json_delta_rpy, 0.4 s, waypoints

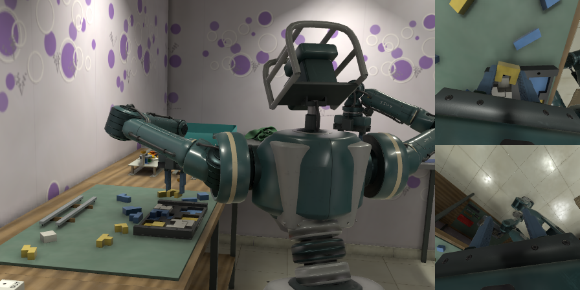R 341 -271 221, -1 0 -100, -78 -62 0, 57. L 465 295 73, 1 0 -100, -57 -82 0, 41. Base. Camera -1118 485 499, 96 -20 -17, -20 -98 3

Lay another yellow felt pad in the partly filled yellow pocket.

{"right": {"position": {"x": 0.0, "y": 0.1, "z": 0.3}, "rotation": {"roll": -0.1, "pitch": -0.1, "yaw": 0.0}}, "left": {"position": {"x": -106.9, "y": 48.0, "z": 2.2}, "rotation": {"roll": 0.0, "pitch": 0.8, "yaw": 7.7}, "grip": 0.34}, "base": {"forward": 0.1, "left": -0.1, "turn_left": 0.0}}
